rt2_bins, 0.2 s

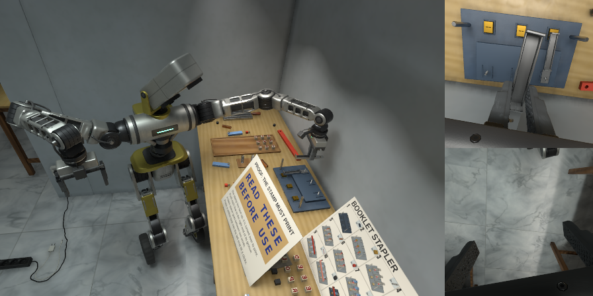R 317 -340 324, 0 0 -100, 0 100 0, 110. L 432 577 214, 0 0 -100, -91 42 0, 19. Base. Camera 1072 -255 1009, -68 38 -63, 47 88 4

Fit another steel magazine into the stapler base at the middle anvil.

0 128 128 128 128 128 128 0 128 128 86 128 128 139 226 128 128 128
